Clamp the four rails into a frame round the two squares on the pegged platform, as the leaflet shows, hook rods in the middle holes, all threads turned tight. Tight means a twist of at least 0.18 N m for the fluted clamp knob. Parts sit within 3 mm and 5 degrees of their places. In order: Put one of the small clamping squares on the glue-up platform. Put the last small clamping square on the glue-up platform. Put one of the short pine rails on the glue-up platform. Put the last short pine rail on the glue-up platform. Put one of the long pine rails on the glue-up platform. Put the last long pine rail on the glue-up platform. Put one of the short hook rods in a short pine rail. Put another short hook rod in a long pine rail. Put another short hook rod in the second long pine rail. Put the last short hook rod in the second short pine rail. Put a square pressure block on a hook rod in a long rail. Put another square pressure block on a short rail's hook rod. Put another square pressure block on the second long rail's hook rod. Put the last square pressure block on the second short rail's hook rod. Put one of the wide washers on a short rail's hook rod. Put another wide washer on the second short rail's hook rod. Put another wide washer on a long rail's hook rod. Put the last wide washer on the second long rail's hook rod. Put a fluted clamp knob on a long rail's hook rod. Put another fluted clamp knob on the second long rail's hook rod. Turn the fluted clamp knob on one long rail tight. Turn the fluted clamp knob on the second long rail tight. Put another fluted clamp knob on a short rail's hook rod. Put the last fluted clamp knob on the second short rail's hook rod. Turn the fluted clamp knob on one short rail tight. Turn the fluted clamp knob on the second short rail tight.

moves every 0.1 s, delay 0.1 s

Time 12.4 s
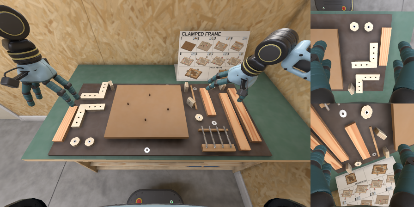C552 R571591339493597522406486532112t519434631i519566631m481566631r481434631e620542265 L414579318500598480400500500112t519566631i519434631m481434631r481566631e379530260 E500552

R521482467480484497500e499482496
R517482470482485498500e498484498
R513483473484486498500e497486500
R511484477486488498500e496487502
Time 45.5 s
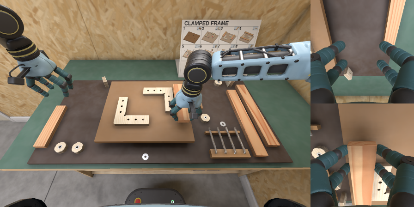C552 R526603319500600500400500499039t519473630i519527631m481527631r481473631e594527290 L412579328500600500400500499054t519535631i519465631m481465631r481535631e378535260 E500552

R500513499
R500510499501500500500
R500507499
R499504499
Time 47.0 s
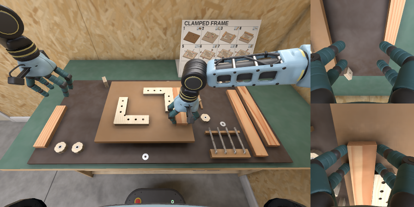C552 R525609319500600500400500499045t519469630i519530631m481531631r481469631e593530292 L412579328500600500400500499054t519535631i519465631m481465631r481535631e378535260 E500552

Ri500504500m500504500r500496500
L500500499t500501500i500499500m500499500r500502500
R500497499 L496504500
R501494499 L491510501
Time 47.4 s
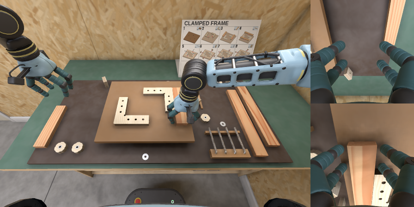C552 R525609319500600500400500499057t519463631i519536631m481536631r481464631e593530292 L412579328500600500400500499054t519535631i519465631m481465631r481535631e378535260 E500552

R505487500 L480521504
R512480501e508491491 L470531507
R525474503 L460542509
R538471505 L455547510
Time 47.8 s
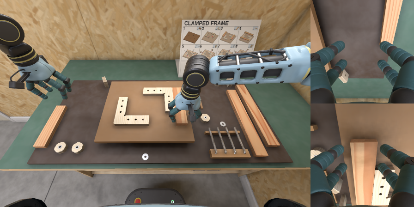C552 R526605319500600501400500499057t519463631i519536631m481536631r481464631e594528290 L405586330500600500400500499055t519536631i519464631m481464631r481537631e377538259 E500552

R552470508 L455547510
R562472509 L459542509501499501500e500507501
R568473510499501499500 L470532506
R570474510e529505465 L480521504
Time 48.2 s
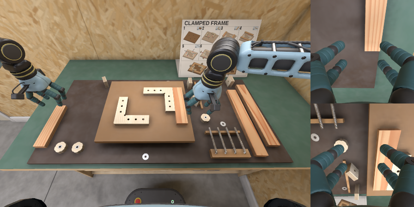C552 R543595322499600501400499499057t519463631i519536631m481536631r481464631e606527280 L390602334501600499400501499056t519536631i519464631m481464631r481537631e376542258 E500552

R571474511e524507468 L490510502
R569474511e520507471 L496503500
R564476510e515508477
R556479508e510505483
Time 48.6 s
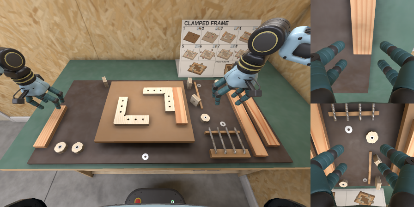C552 R567586327499600500400499500057t519463631i519536631m481536631r481464631e616530267 L384608335500600500400500499056t519536631i519464631m481464631r481537631e376543259 E500552

R542484506
R528489504
R515494501
hold
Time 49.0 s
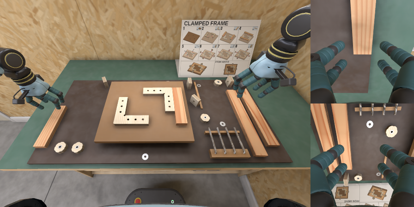C552 R583580329499600500400499500057t519463631i519536631m481536631r481464631e619532262 L384608335500600500400500498056t519536631i519464631m481464631r481537631e376543259 E500552

R502499499
hold
hold
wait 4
L500503499
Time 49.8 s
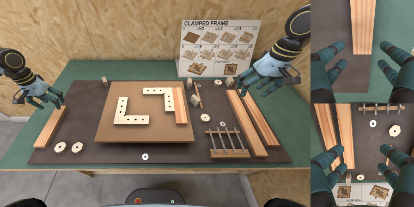C552 R584579330500600500400500500057t519463631i519536631m481536631r481464631e619532262 L384608335500600500400500498056t519536631i519464631m481464631r481537631e376543259 E500552

L500508499
L500518499
L500525499
L499527499500501500500
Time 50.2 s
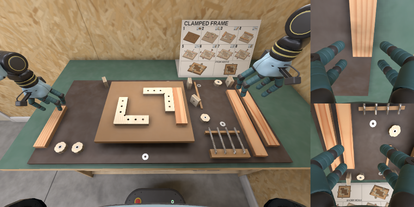C552 R584579330500600500400500500057t519463631i519536631m481536631r481464631e619532262 L384612335500600500400500498056t519536631i519464631m481464631r481537631e376543259 E500552

L499525499
L500518499
L501511499500500500500
hold
